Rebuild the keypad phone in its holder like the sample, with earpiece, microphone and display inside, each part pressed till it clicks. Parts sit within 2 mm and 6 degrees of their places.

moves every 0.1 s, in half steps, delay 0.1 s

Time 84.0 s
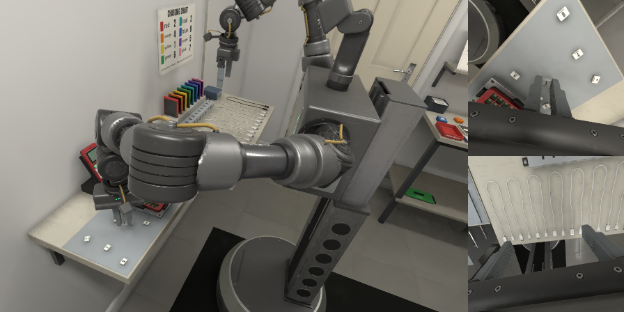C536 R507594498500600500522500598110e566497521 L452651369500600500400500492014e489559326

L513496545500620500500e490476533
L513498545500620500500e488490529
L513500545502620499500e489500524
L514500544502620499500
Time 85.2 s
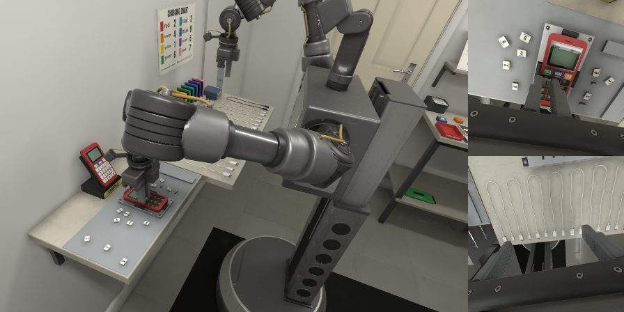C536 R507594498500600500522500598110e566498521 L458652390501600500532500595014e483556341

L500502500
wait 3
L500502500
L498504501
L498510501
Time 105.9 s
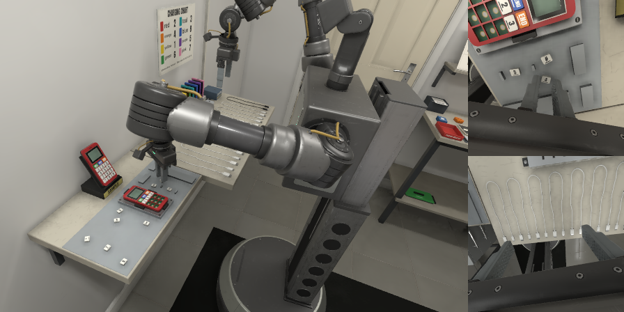C536 R507594498500600500522500598110e566497521 L464658421500600500432500574020e476564366

L502514499
L500508500
L500504500
hold
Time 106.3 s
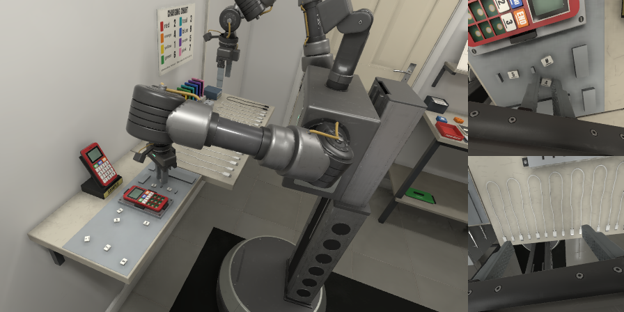C536 R507594498500600500522500598110e566497521 L464660421500600500432500573020e476565366

hold
L500498500500500500491
hold
hold
L500500500
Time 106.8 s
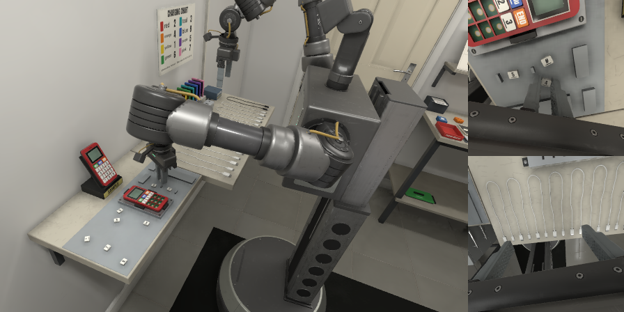C536 R507594498500600500522500598110e566497521 L464659421500600500432500573014e476565366

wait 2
L500494500
L501484497500502500500
L499468487500514500500
L498456470500530500500
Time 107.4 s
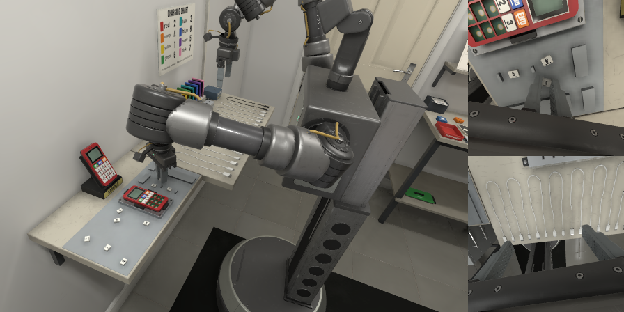C536 R507595498500600500522500598110e566497521 L464657420500600500433500574014e476563365

L494462440502558499500
L492474410500586500500
L489488392500604500500e525474411
L491496391499608498500e527480415
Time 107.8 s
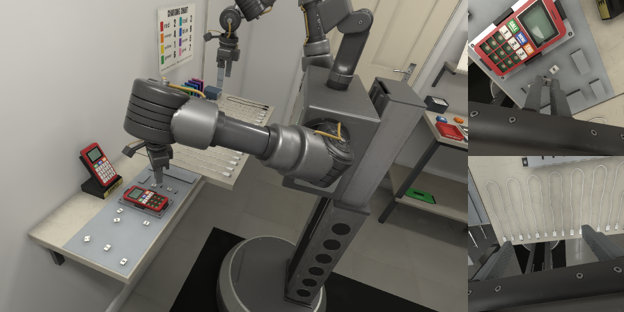C536 R507594498500600500522500598110e566497521 L463651407500600500474500597014e480557350

L492502410499590498500e524488429
L495506437500564500500
L497508468500534500500
L498508490498514501500
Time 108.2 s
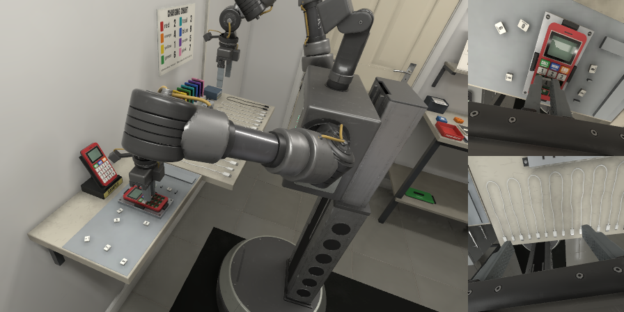C536 R507594497500600500522500598110e566497521 L461651390500600500530500595014e484556339

L499506498
hold
hold
hold
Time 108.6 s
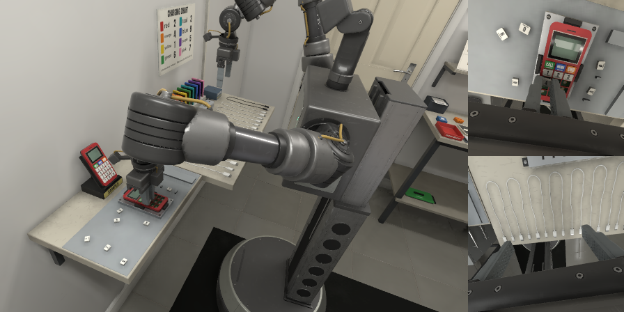C536 R507594498500600500522500598110e566497521 L461652389500600499533500594014e484556339

L500502500
L500504500
L500508500
L500512500
L500512500
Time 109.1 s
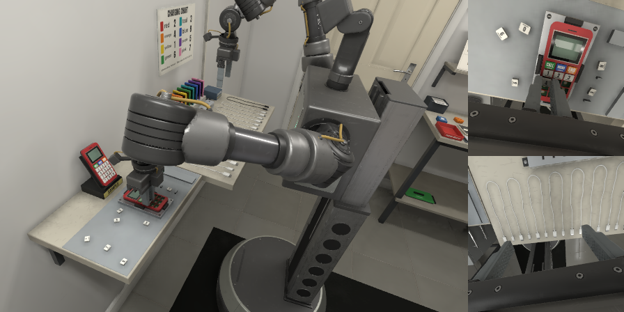C536 R507594498500600500522500598110e566497521 L461653389500600499533500595014e483557340

L500508500
hold
hold
hold
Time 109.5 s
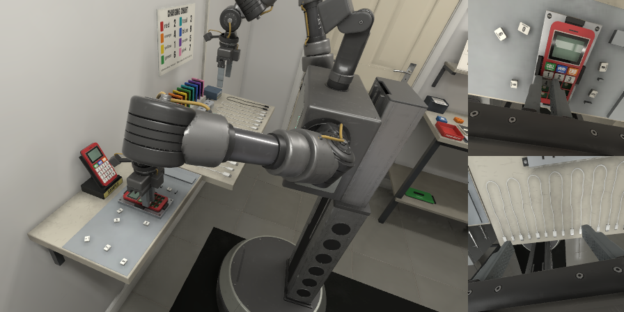C536 R507594498500600500522500598110e566497521 L461654389500600500533500595014e483557339

L500502500502500499506
L500500500
hold
hold
L500496500
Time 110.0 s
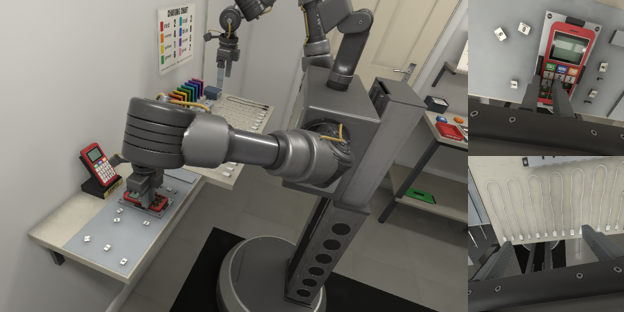C536 R507594497500600500522500598110e566497521 L461654389500600500533500595020e483557339

L501494502
L503494507
L505496513
L504498516
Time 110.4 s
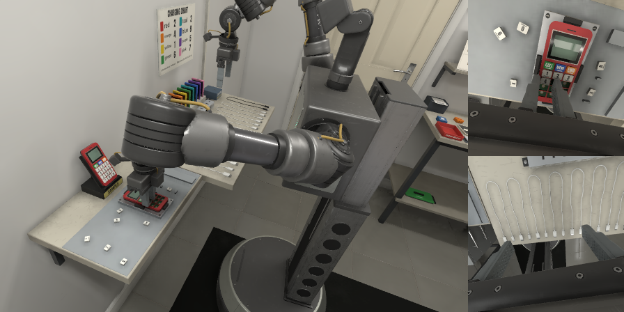C536 R507594497500600500522500598110e566497521 L461653390500600500533500595020e483557340

L504500516
L502508510
L502514504
L500514500
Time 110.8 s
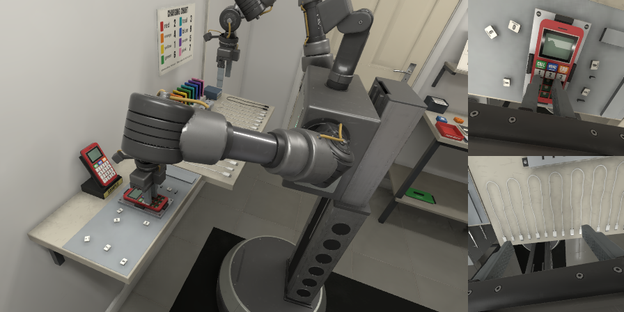C536 R507594498500600500522500598110e566497521 L462654393500600500533500595020e482558341

L500512500
L500514500499500498500
hold
hold
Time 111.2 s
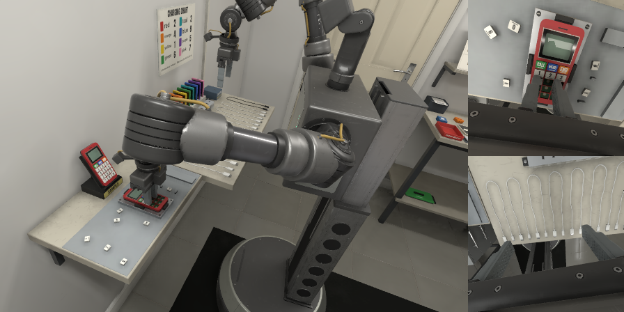C536 R508594498500600500522500598110e566497521 L462654393500600500532500595020e482558342

L500508500
L500502500
L503492501
L505482507500502500496
L514482522500504500500
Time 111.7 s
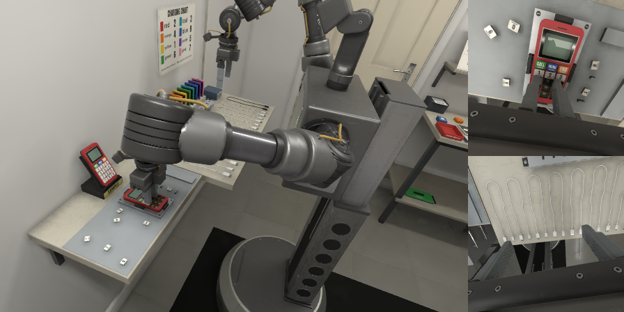C536 R507595497500600500522500598110e566497521 L462653393500600500533500594020e482557342

L524490542500506500500e494486533
L536500563500510500500e488490549
L540504574500512500500e485496561
L536514565500510500500e485506556
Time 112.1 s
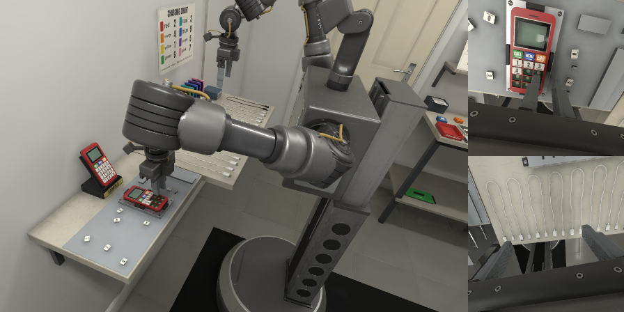C536 R507594498500600500522500598110e566497521 L469652404500600500539500592019e480555351

L527524547500508500500e487516545
L515524526e490516524
L506516508e495510509
hold
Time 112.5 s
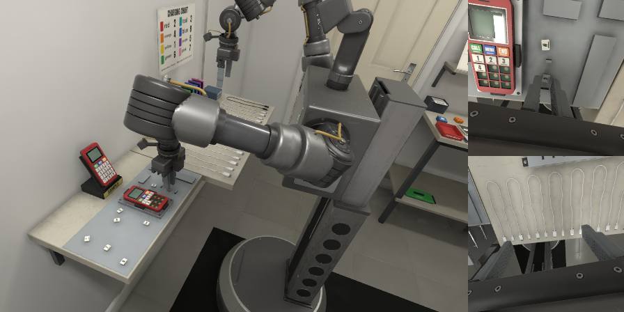C536 R507594498500600500522500598110e566497521 L472656411500600500542500591016e478557358

hold
hold
hold
L498502501
L498506501
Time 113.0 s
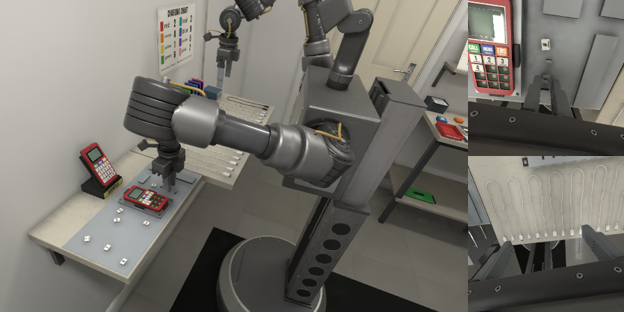C536 R507594498500600500522500598110e566497521 L472656411500600500542500591016e478558358

L500512500
L500514500
L500512500
L500508500
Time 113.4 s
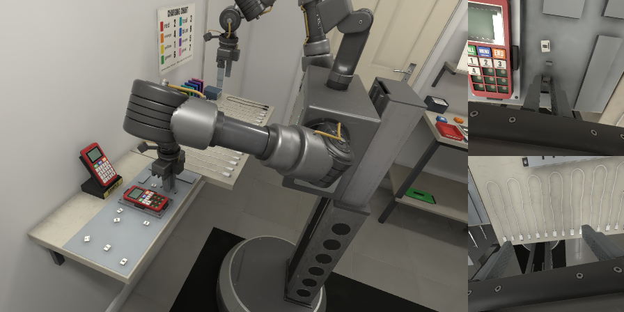C536 R507594498500600500522500598110e566497521 L472659411500600500542500591016e478559358

L500504500
L500502500
hold
L500500500500498500493
hold
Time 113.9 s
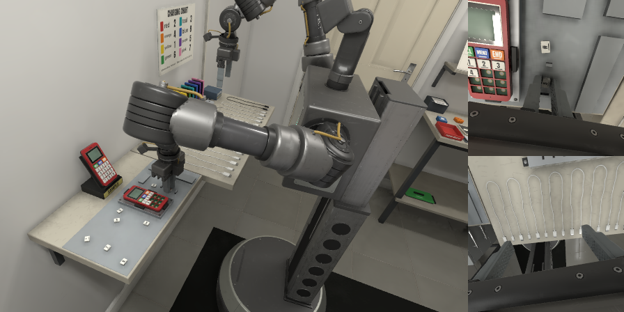C536 R507594498500600500522500598110e566497521 L472659411500600500542500591016e478560358

hold
L502500499500500500497
hold
hold
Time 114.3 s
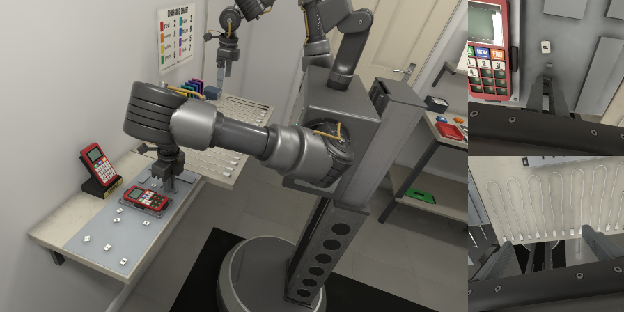C536 R507594498500600500522500598110e566497521 L472659411500600500541500591010e478560358

L500500500500500500507
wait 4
L498492496500508500500
L494482492500520500500
L490466481500548500500
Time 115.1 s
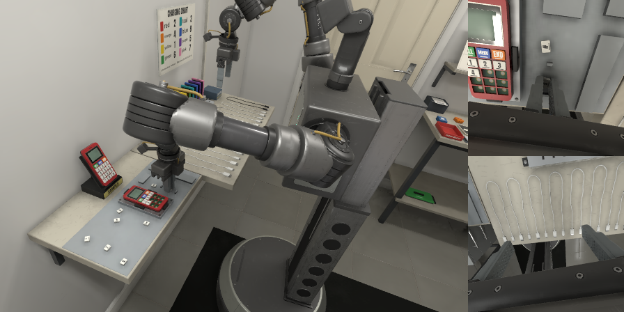C536 R507594498500600500522500598110e566497521 L472658410500600500547500588011e478559357

L482456468500578500500
L475462456500604500500e520460465
L473476451500616500500e519468464
L473490451500620500500e514488461
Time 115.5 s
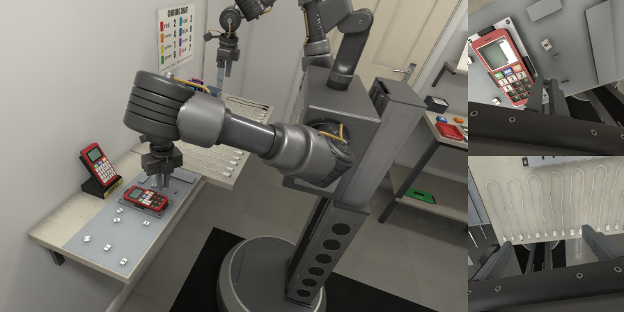C536 R507594498500600500522500598110e566497521 L467651402500600500592500540011e482552350

L473498453500616500500e509506459
L479504461499594498500e505510470
L484506472500568500500
L492506486500538500500
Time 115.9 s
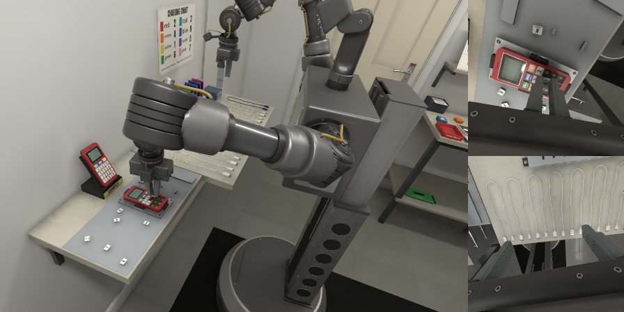C536 R507594497500600500522500598110e566497521 L463651394500600500597500475011e483553344

L498506494498516501500
L500506500
hold
hold
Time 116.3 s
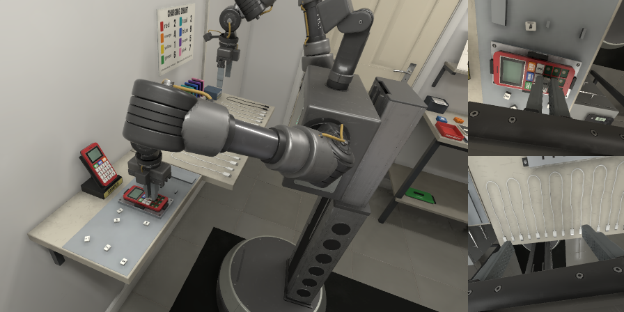C536 R507594498500600500522500598110e566497521 L462652393500600499595500468011e483553344

hold
L500500500
L500504500
L501508502
L501512502
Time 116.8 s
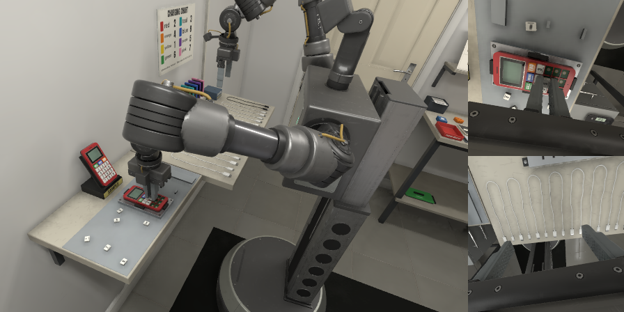C536 R507594498500600500522500598110e566497521 L462653394500600499595500468011e483554344

L500510500
L502508499
hold
hold
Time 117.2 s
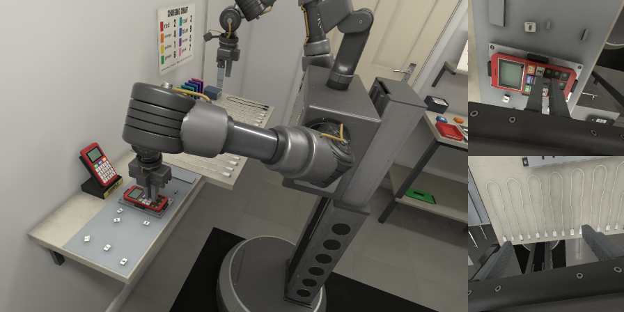C536 R507594498500600500522500598110e566497521 L462654394499600499595500468011e482555344

hold
L502502499501500497510
L502500499501500497506
hold
L500500500
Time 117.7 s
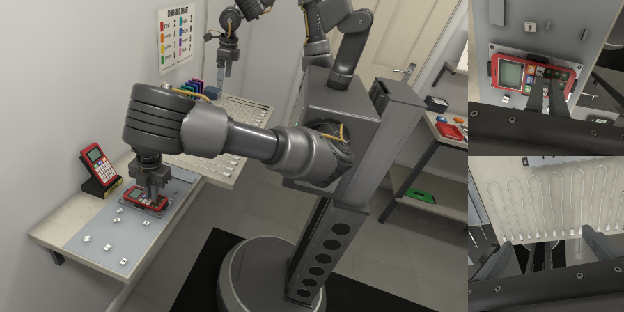C536 R507595498500600500522500598110e566497521 L462654394501600500595499468017e482555344

L500496500
L498494501
L494494501
L488496503
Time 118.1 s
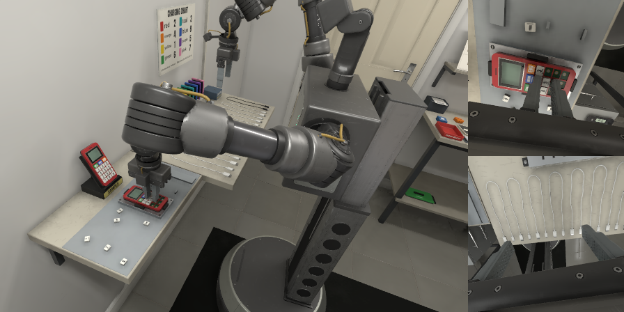C536 R507594498500600500522500598110e566497521 L462653394501600500595499468017e482554344

L486498504
L489502505e495510504
L492508501e495518498
L497512499e495522498
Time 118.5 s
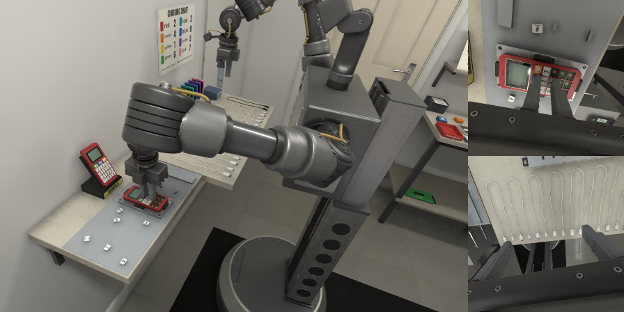C536 R507594498500600500522500598110e566497521 L460654394501600500595499468017e482556345

L500512500e497516497
L500514500
hold
hold
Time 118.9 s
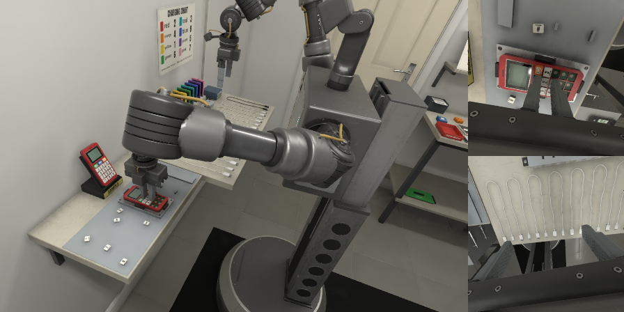C536 R508594498500600500522500598110e566497521 L459654394500600500595500468016e481558344

L500512500500500500500
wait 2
L500506500
L500498500
L499488498
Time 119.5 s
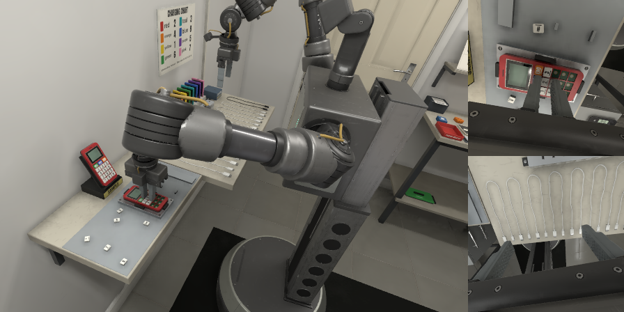C536 R507594498500600500522500598110e566498521 L459654394500600500595500468016e481557344

L496480495500496500504
L482484479500478500500
L466492460500458500500
L442500436500434500500
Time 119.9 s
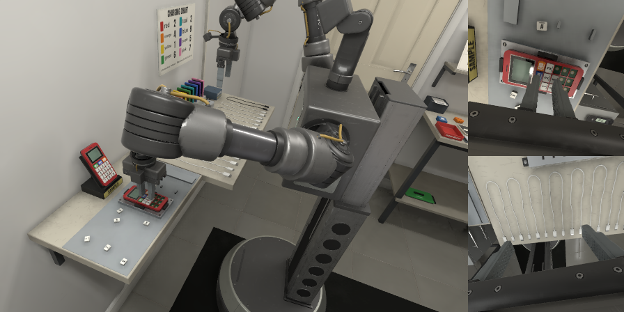C536 R507594498500600500522500598110e566498521 L457651392500600500597500478021e483557341

L430504421500422500500
L436514425500426500500
L452522444500444500500
L474524470501468502500
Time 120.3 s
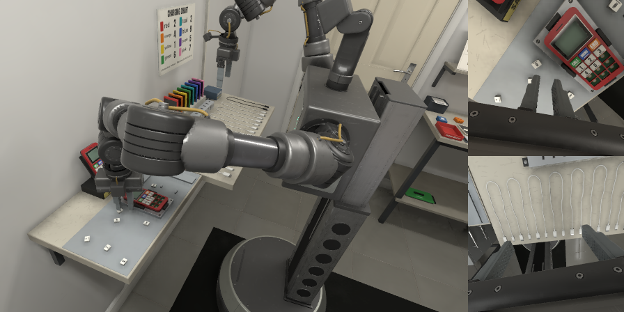C536 R507594497500600500522500598110e566497521 L444653377501600500596499527021e483562336

L491518489
L497508499499498503500
L500502500498500501500
hold
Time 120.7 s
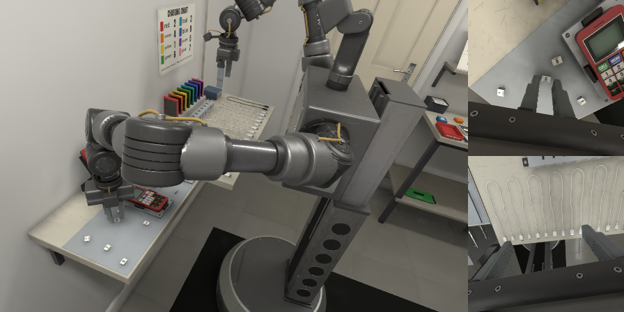C536 R507594498500600500522500598110e566497521 L442656375500600500593500536021e483563335

hold
hold
L500502500
L500506500
L501512502500498500500
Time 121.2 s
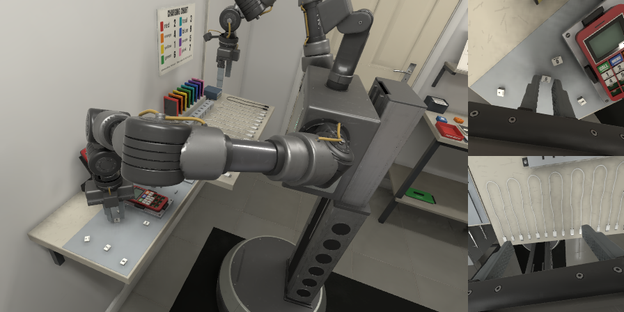C536 R507594498500600500522500598110e566497521 L442657375500600500593500536021e483564335

L501516502
L500514500
L500508500
hold
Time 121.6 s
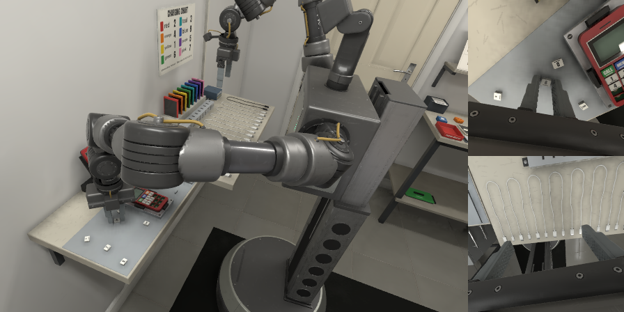C536 R507594498500600500522500598110e566497521 L442659375500600500593500537021e482565336

hold
L500500500500500500491
hold
hold
hold
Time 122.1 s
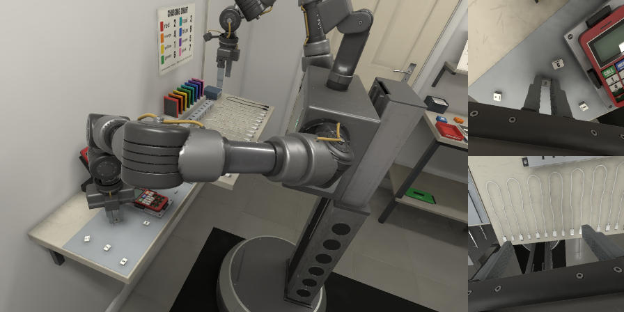C536 R507594498500600500522500598110e566497521 L442659375500600500593500537014e482565336

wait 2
L507492506500494500500
L515484515500484500500
L535468537500460500500
L556456561500434500500e502474510
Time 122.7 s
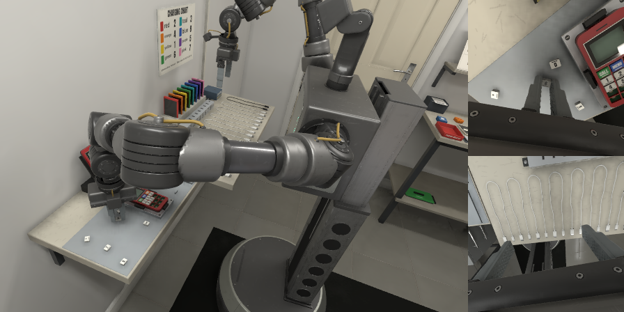C536 R507594497500600500522500598110e566498521 L444657377500600500590500544014e483564336

L573460580500416500500
L580474586500408500500
L567492571500422500500e491486534
L550504551501444497500e493484534
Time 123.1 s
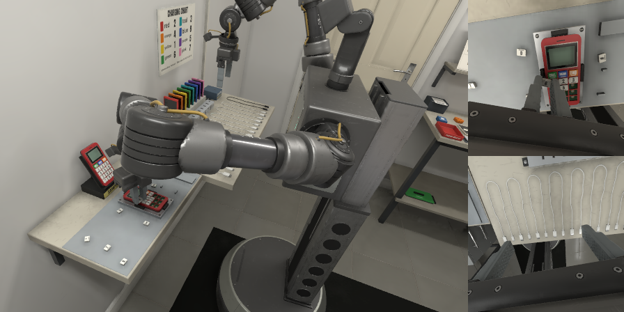C536 R507594498500600500522500598110e566497521 L459650392499600500551500586014e482561341

L527508528501468497500
L511508511
L503506501
L500502500500500500500
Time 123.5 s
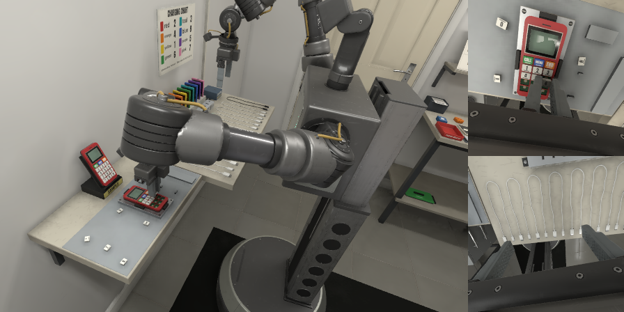C536 R507594498500600500522500598110e566497521 L464652397500600500533500595014e481560343

L500500500
hold
hold
L500502500
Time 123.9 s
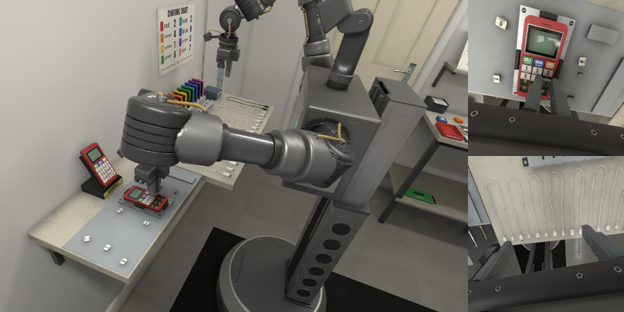C536 R507594498500600500522500598110e566497521 L464652397500600500533500595014e481560344

L500504500
L500510500
L500512500
L500512500
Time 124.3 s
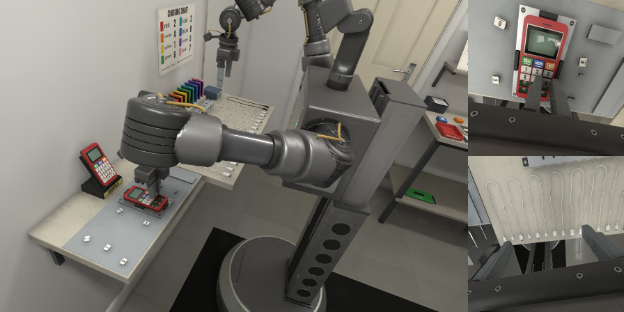C536 R507594498500600500522500598110e566497521 L463654397500600500533500595014e481561344

hold
L500504500
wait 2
L500502500500500500506
L500500500
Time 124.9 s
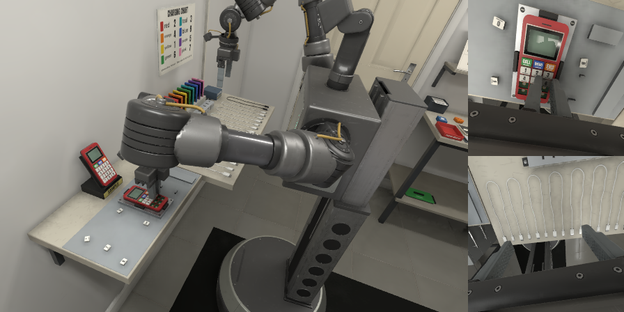C536 R507594498500600500522500598110e566497521 L463654397500600500533500595014e480561344

hold
hold
L500496500
L500494500
L499494494
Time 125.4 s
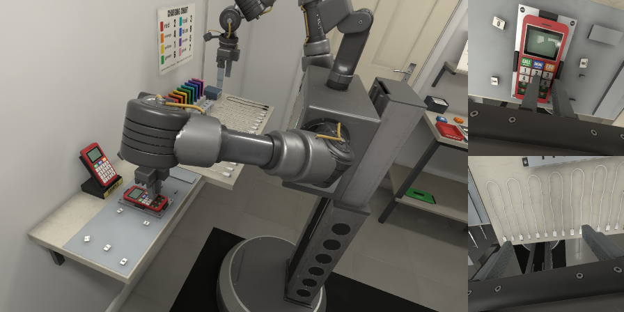C536 R507594498500600500522500598110e566497521 L463654397500600500533500595020e481561344

L497496488
L496498484
L496502484
L498508490
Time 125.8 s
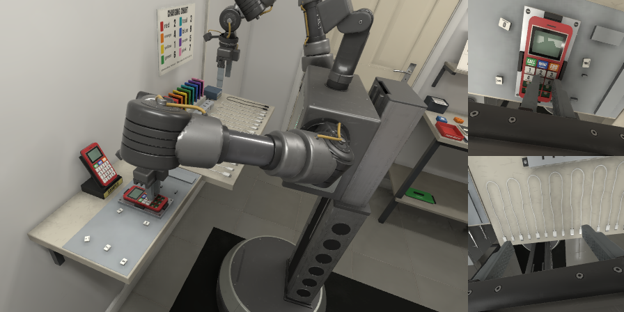C536 R507594498500600500522500598110e566497521 L463653395500600500533500595020e481561341

L498512496
L500512500
L500514500
hold
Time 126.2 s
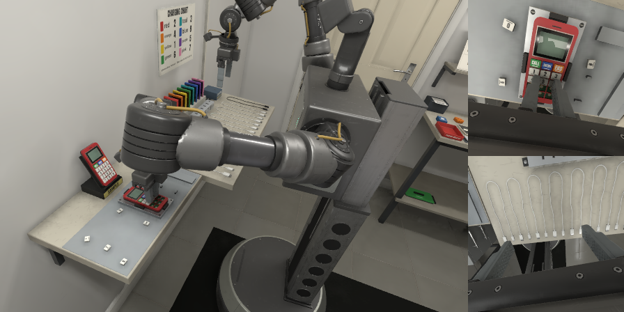C536 R507594498500600500522500598110e566497521 L463654394499600500533500595020e481562341

hold
L499508498
L499502498
L499492498
L497482493
